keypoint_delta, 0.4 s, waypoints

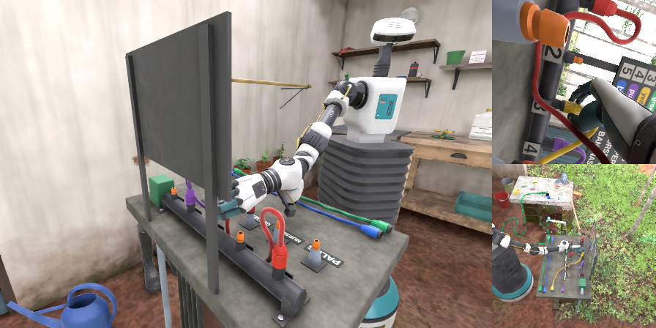R -73 265 488, -93 37 9, -15 -15 -98, 18, tips 12 34 123, 24 67 125, 6 66 125, -10 43 56, -22 41 51. Base. Camera 358, 1 29 96, 100 -2 0

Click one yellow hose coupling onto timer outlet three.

R499521507500500483504504513t507532485i497480493m500482493r500500500l501499501 B499500500
